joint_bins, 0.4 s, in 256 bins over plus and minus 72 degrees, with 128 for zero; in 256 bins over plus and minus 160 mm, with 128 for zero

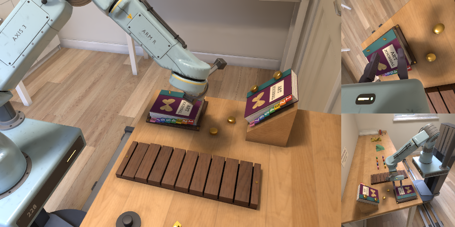R joints -58 50 -45 102 -70 -74 -81, 517 365 95, 0 61 -79, 92 -31 -23, 42. Torso joints 494. Base. Camera 653 -278 611, -26 70 -66, 95 29 -6

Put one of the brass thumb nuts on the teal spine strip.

125 140 114 108 105 124 101 149 128 128 128 128
